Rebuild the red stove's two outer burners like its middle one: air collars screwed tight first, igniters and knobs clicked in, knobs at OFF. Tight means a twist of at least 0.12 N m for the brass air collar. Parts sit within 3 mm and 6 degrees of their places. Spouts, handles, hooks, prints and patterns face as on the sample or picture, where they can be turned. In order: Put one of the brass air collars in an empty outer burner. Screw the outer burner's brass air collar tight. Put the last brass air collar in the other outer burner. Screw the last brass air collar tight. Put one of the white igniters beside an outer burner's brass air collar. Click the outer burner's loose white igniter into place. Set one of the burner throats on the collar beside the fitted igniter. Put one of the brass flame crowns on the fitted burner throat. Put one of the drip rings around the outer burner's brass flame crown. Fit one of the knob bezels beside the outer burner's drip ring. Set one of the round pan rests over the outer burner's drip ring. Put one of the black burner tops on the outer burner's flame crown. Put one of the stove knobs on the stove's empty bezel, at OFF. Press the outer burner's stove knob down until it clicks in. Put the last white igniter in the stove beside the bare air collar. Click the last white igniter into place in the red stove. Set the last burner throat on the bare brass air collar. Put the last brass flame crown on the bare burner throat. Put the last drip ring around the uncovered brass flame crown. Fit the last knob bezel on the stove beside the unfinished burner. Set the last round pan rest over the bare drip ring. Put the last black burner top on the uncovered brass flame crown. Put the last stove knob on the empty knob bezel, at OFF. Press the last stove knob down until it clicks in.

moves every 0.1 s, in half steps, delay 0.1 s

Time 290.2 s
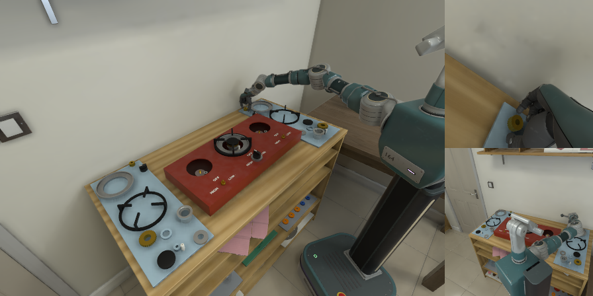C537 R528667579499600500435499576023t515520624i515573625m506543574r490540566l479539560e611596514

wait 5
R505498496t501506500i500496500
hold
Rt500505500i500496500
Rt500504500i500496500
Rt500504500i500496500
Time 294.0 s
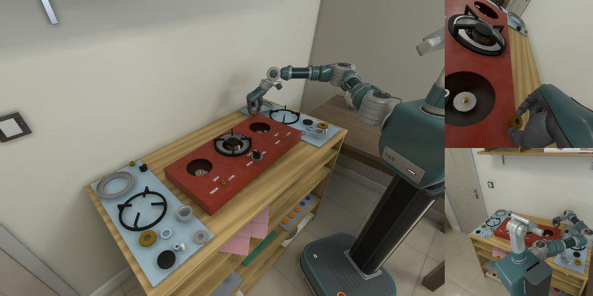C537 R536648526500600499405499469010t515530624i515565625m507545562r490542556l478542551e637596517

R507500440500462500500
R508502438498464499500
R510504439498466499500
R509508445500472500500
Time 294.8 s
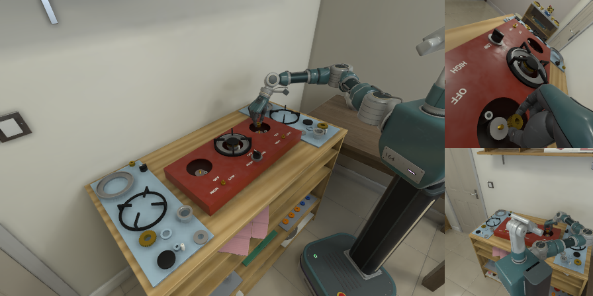C537 R538651503500600499427500432010t515530624i515565625m507545562r490542556l478542551e635597517

R501510498
hold
hold
hold
hold
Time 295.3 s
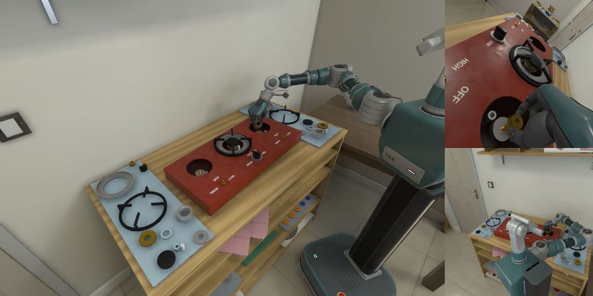C537 R538654502500600499427499432010t515530624i515565625m507545562r490542556l478542551e634597517

R500498500
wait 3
R505500499
R510500499
R513498501
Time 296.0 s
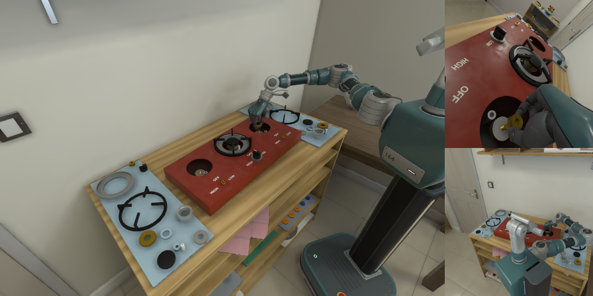C537 R538654503500600499427499432010t515530624i515565625m507545562r490542556l478542551e635597517

R512498500
R508498498
hold
hold
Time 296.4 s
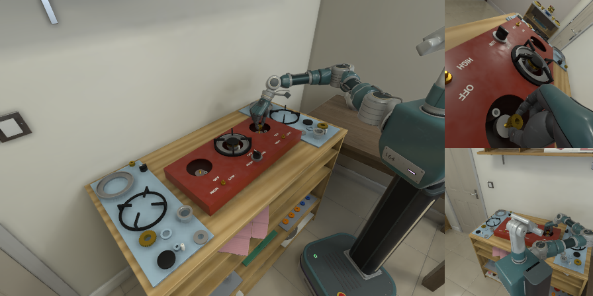C537 R541654503500600499427499432010t515530624i515565625m507545562r490542556l478542551e637597517

Rt500515495i503484495r500501499
hold
R501502498
R501506498
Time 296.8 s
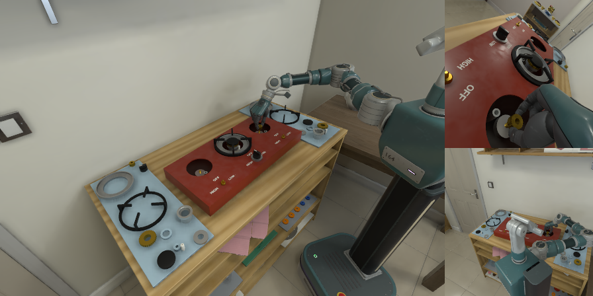C537 R541654503500600499427499432010t515530624i516565625m507545562r490543556l478542551e637597517

R501508498
R502508497
R502508497
R501508498e496510500
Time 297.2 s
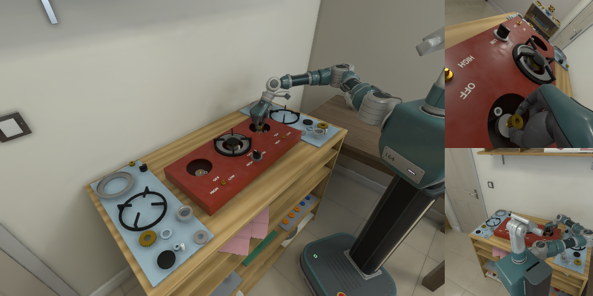C537 R541657503500600499427500432010t514530624i516565625m507545562r490543556l478542551e636597517

R499508497
R499508497
R502508497
R504510498
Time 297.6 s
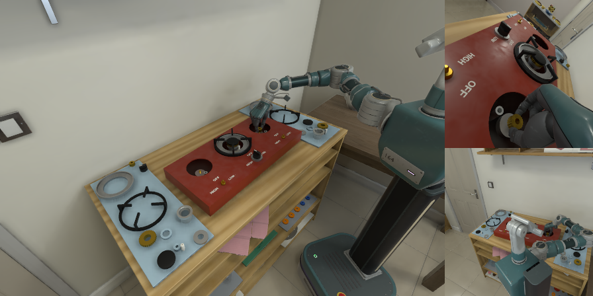C537 R540659503500600499427499432010t514530624i516565625m507545562r490543556l478542551e636598517

R501508498
R501506498
hold
Rt503515496
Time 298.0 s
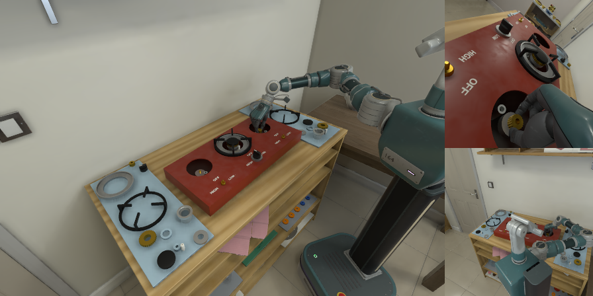C537 R541660503500600499427499432010t514530624i516565625m507545562r490543556l478542551e636598517

hold
R501500498
Rt501511497i501489497m500500501
Rt500500499i501500499m500500502r500499501l500500501
Rt499495500i500505500r500499502l500499502
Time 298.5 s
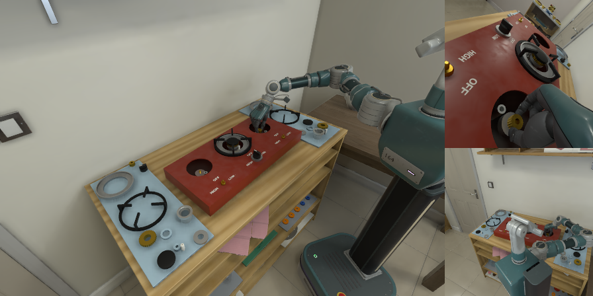C537 R540660503500600499427499432010t515530624i516565625m507545563r490543556l478542551e636598517

Rt495496500i504504500m500500503r500499503
Rt490500500i510500500l501499502
Rt486505500i514495500r500500502l501500502
Rt487508500i512492500m500500502
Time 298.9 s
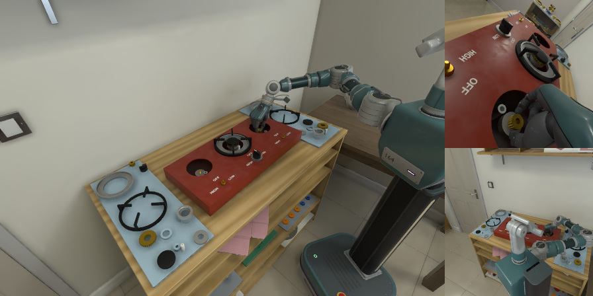C537 R541661503500600499427499432016t510526624i520569625m507545566r490541558l478541553e636598517

Rt494509500i505492500r500500501
Rt503511500i497490499r500500501l500500501
Rt510512499i493488497
Rt512508499m500500501r500500501
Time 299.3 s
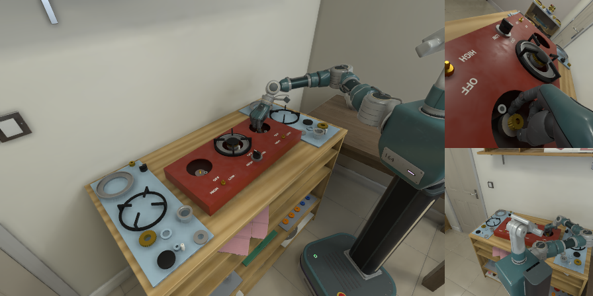C537 R541661503500600499427499432001t499536624i530559625m507545568r490542560l478541554e636598517

Rt511507499i495492497
Rt511507499i495492497
Rt511507498i494492496
Rt512508497i493491496l501500501
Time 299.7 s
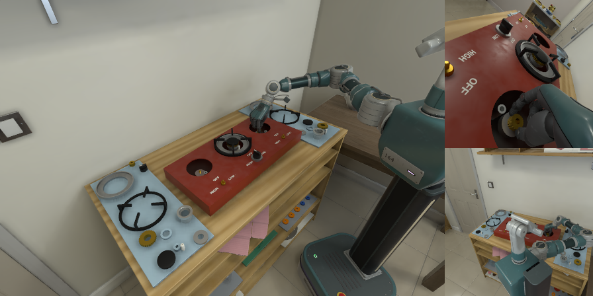C537 R540661503500600499427499432003t502535624i527560625m507545568r490542561l478541555e636598517

Rt512509497i493491496r500500501
Rt512511496i494490496
Rt511512496i495489496
hold
